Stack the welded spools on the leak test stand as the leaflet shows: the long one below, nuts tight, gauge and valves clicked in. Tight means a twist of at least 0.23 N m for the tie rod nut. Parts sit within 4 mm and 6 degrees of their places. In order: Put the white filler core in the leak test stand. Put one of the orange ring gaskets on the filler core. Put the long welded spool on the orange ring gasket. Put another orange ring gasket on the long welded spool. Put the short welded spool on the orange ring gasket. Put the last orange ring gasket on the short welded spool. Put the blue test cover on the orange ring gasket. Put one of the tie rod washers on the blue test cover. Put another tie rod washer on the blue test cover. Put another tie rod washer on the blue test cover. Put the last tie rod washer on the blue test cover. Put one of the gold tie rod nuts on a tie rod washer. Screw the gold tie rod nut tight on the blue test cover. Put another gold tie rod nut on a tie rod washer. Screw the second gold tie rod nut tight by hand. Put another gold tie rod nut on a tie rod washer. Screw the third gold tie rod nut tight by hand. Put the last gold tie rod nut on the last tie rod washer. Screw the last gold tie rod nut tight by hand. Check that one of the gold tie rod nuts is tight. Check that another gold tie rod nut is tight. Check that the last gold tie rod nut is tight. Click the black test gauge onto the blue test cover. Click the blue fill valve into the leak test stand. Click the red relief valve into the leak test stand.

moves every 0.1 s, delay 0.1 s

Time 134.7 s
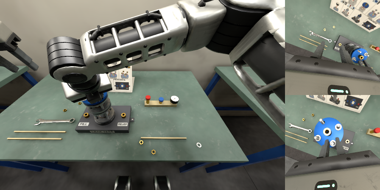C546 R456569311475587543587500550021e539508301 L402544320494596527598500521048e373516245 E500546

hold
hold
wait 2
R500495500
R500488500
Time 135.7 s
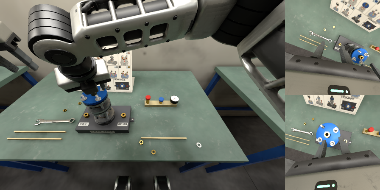C546 R458559313480587545591500541039e540504299 L402544320494596527598500521048e373516245 E500546

R539487510500539500500e504484493
R545497506500542500500e505489495
R548505500500543500500
R549510495500544499500
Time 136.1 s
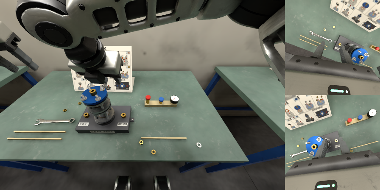C546 R479555317512587548597501474039e544496296 L402544320495596527598500521048e374516245 E500546

R548515492500544499500
R546518490500544499500e509503503
R544520487500544499500e509496499
R543521486500544500500e512495499
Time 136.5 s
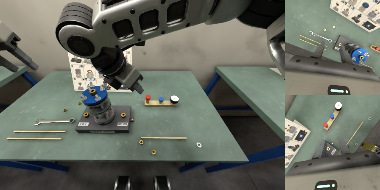C546 R499562312540587530559500420039e547496297 L402544320495596527598500521048e373516245 E500546

R541521485500544500500e518502503
R540522484499544500500e522508505
R538523483499543500500e527510505
R536524482500543500500e531511505
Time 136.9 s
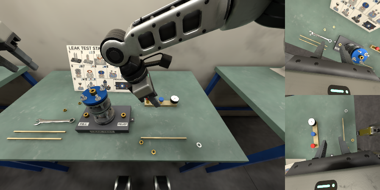C546 R515570306549587502504500400039e554497298 L402544320495596527598500521048e374516245 E500546

R534524483500544500500e535512503
R534525483500544500500e542517501
R533525483500543500500
R531525483499543500500
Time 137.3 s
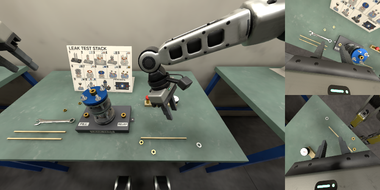C546 R531582299540587471441500419039e570503299 L402544320495596527598500521048e374516245 E500546

R530525484499543500500
R529526485500543500500
R529526485500543500500e556528473
R528527486500543500500e559535464
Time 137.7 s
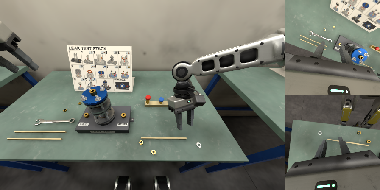C546 R544593292513587452404499473039e593511294 L402544320495596527598500521048e374516245 E500546

R528528487500544500500e554536456
R527527488500543500500e549532448
R526527488500541500500e540526445
R525526490500538500500e531522445
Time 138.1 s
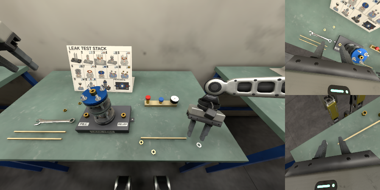C546 R556605286480587454408499538039e617526275 L402544320495596527598500521048e373516245 E500546

R519520493500529499500
R512512495500518499500
R506506498500508500500
hold
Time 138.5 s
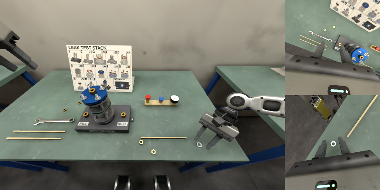C546 R564612283464587465429500571039e627532255 L402543320495596527598500521048e374515246 E500546

hold
hold
hold
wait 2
R501509500
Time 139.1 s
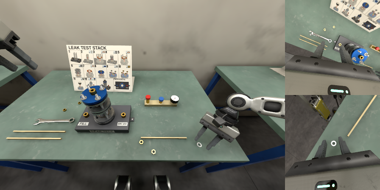C546 R564612283465587465429500571039e627532255 L402543320494596527598500521048e374515246 E500546

R501518500
R501518500
R501513501
R501507500
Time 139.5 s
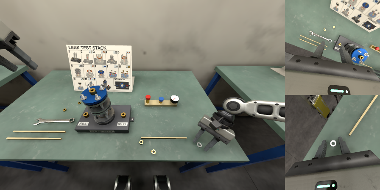C546 R564618283465586465429500570039e626533258 L402543320494596527598500521048e374515246 E500546

hold
hold
R500500500500500500480
hold
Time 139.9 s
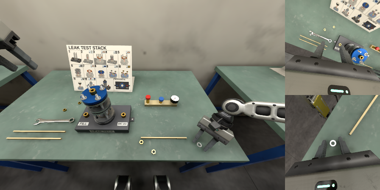C546 R564619284464587465429500570036e626534258 L402543320494596527598500521048e374515246 E500546

hold
hold
R500500500500500500497
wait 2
R499496500
R498490500500498500500
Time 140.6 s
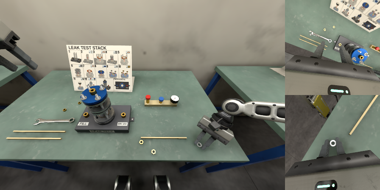C546 R564619284465587465429500570021e626534258 L402543320494596527598500521048e374515246 E500546

R491482503500491500500
R482475506500482500500
R473472508499471500500
R469472510499463500500
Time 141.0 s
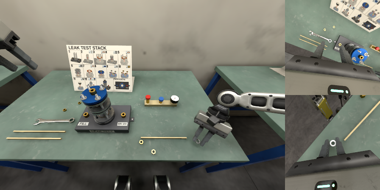C546 R559610285472587458416500555021e624532263 L402543320494596527598500521048e374515246 E500546

R469474511500459500500
R471476511500458500500
R472476511500458500500
R472476512500458500500
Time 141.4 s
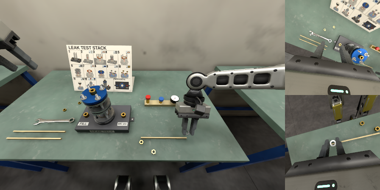C546 R545599290503586450400500495021e607527286 L402543320494596527598500521048e374515246 E500546

R472477513499458500500e449486532
R472477513499458500500e448485526
R471476514500457501500e451485519
R471477515500457501500e450485514
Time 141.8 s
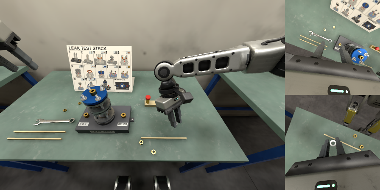C546 R532589295533586461424500435021e585522300 L402544320494596527598500521048e374516245 E500546

R470477516500458500500e450473507
R469477516500458500500e450464500
R468477516500458500500e456465494
R467477517500458501500e462468490
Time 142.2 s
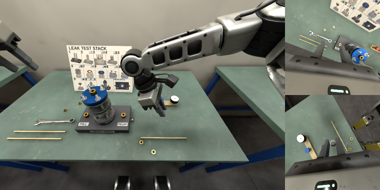C546 R519579302550586489480499402021e563511303 L402544320494596527598500521048e374516245 E500546

R466477517500457501500e470478491
R465477516500457500500e477486493
R464478516500458500500e482489493
R463479516500458500500e488491494
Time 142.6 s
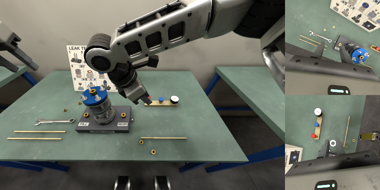C546 R503569310546586521544499410021e548501300 L402544320494596527598500521048e373516245 E500546

R462479516500457500500e492493495
R461480515499457501500e496494496
R460481514499457501500e499496498
R458482513500457500500e500501501
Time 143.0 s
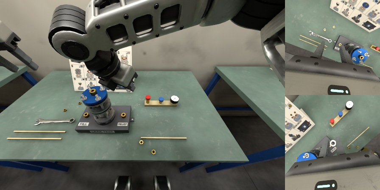C546 R486559316523587544589499455021e544497297 L402544320494596527598500521048e374516245 E500546

R457485512500457500500e500508504
R456488511500457501500
R455492511500457501500
R455496509500457501500
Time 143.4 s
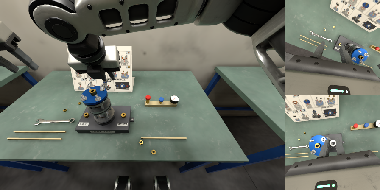C546 R464552322487587548596499527021e543501299 L402544320494596527598500521048e373516245 E500546

R456505507499457501500
R458513506499458501500
R465519505500464501500e489525506
R474522502500473501500
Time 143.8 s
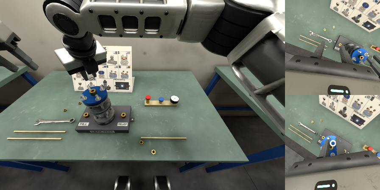C546 R446557324462587531563500578021e539512302 L402544320494596527598500521048e373516245 E500546

R485519501500484500500
R494513500500493500500
hold
hold
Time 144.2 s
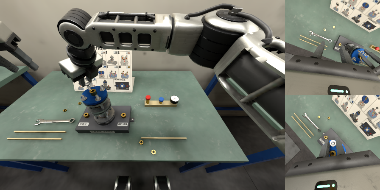C546 R442562325457587525550500586021e537517303 L402544320494596527598500521048e373516245 E500546

hold
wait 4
R499501499
R499502499500499501500
R499504499
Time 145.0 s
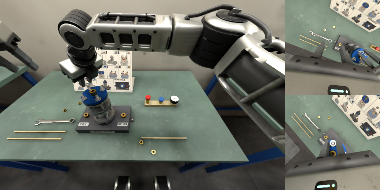C546 R442562324457587525550500586021e537517303 L402544320494596527598500521048e373516245 E500546

R500505500
R500506499
R500506500
R500506500
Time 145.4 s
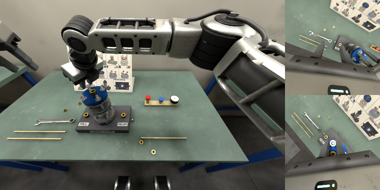C546 R442565324456586525550500587021e538519303 L402544320494596527598500521048e373516245 E500546

R500506500
R500505500
R500505500
R500505500
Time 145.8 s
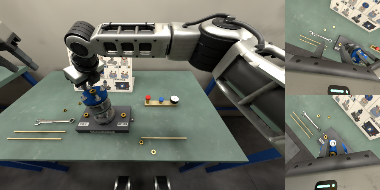C546 R442567324456586525550500587021e538520303 L402544320494596527598500521048e373516245 E500546

R500505500
hold
R501501500
hold
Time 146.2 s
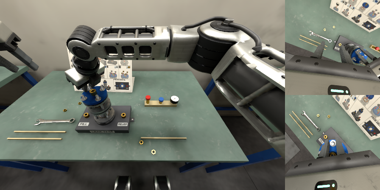C546 R442569324456586525550500587021e538521303 L402544320494596527598500521048e373516245 E500546

R500501500
hold
hold
R500501500500500500508
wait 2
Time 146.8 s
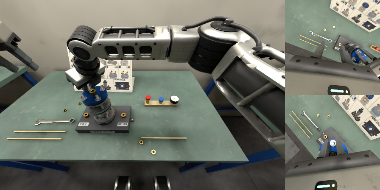C546 R442569324456586525550500587029e538521303 L402544320494596527598500521048e373516245 E500546

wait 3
R500495500
R500488500 L500501501500500500488
R503479500500501500500 L499508504499500500500
R510473500 L499518508498500500500
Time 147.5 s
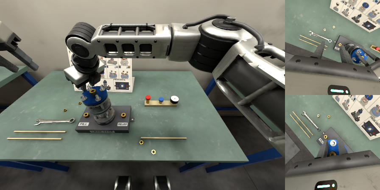C546 R442566324456586525550500587029e538520303 L402544320495596527598500521040e374516245 E500546

R525471500499504499500e521480500 L499533515497500499500
R540473500499508498500e532478500 L498545520495500499500
R552477500499512498500e541481499 L497552522494501499500
R559483499498514498500e547484497 L497556523494501499500
